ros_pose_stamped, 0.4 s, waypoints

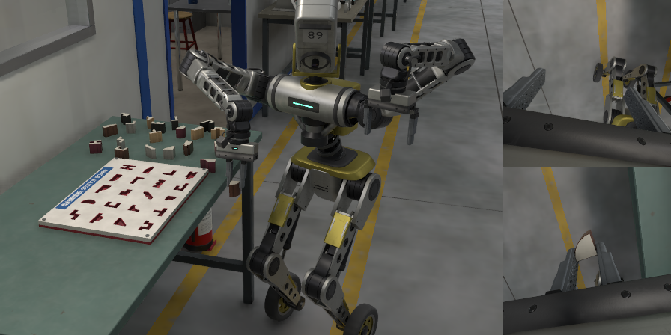R 468 5 106, 20 8 -98, 33 -94 0, 26. L 303 385 294, 0 0 -100, 0 -100 0, 110. Base. Camera 1714 1011 907, -72 -55 -42, -60 80 -1
right_pose: {position: {x: 0.4675, y: 0.0046, z: 0.1061}, orientation: {x: -0.980, y: -0.169, z: -0.107, w: 0.020}}
right_gripper: {position: 0.0263}
left_pose: {position: {x: 0.3025, y: 0.3848, z: 0.2940}, orientation: {x: 1.000, y: 0.000, z: 0.000, w: 0.000}}
left_gripper: {position: 0.1100}
base: {forward: 0.0000, left: 0.0000, turn_left: 0.000}

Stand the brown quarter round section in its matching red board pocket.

right_pose: {position: {x: 0.5093, y: -0.1573, z: 0.1044}, orientation: {x: -0.987, y: -0.121, z: -0.108, w: 0.010}}
right_gripper: {position: 0.0000}
left_pose: {position: {x: 0.3024, y: 0.3847, z: 0.2941}, orientation: {x: 1.000, y: 0.000, z: 0.001, w: 0.000}}
